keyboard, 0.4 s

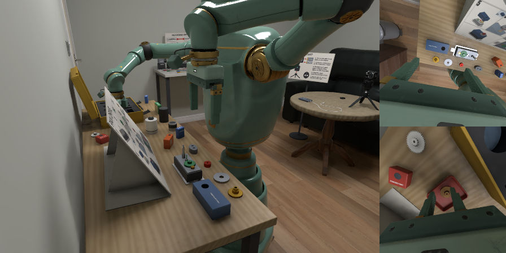R -343 418 1079, 0 100 -1, 6 1 100, 36. L 33 201 586, 0 100 0, -40 0 92, 110. Base. Camera 476, -1 38 92, 100 1 0

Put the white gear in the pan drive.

R> a68 f4 s19 q1
